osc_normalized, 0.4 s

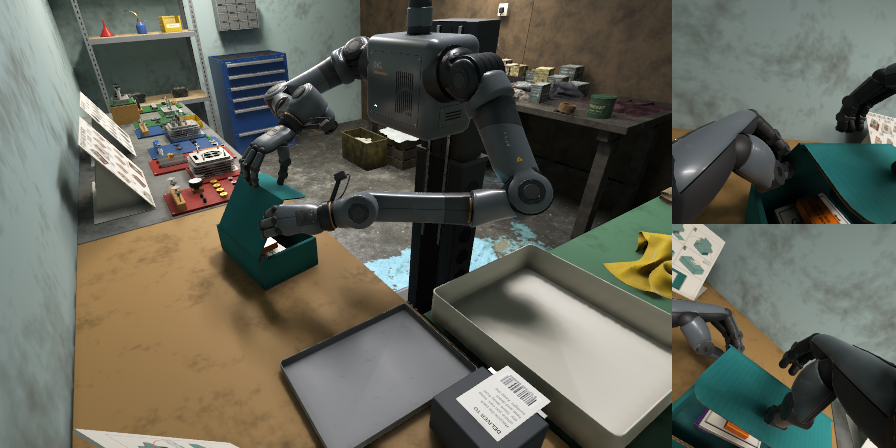R 518 9 224, 26 3 -97, 95 16 26, 59, tips 17 9 124, 27 84 124, 6 84 125, -16 84 121. L 557 104 163, 28 -81 -51, -94 -12 -33, 0, tips 17 -36 123, 24 -51 124, 6 -55 124, -14 -58 121. Base. Camera 797 857 597, -42 -76 -50, -86 50 -5

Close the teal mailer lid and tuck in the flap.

[-0.038, -0.005, -0.197, 0.036, -0.211, -0.001, -0.22, 0.000, 0.000, 0.000, 0.000, 0.000, 0.000, 0.000, 0.000, 0.000, 0.000, 0.000, 0.000, -0.057, -0.008, -0.043, 0.032, -0.156, -0.005, 1.00, 0.000, 0.000, 0.000, 0.000, 0.000, 0.000, 0.000, 0.000, 0.000, 0.000, 0.000, 0.000, 0.000, 0.000, 0.000]
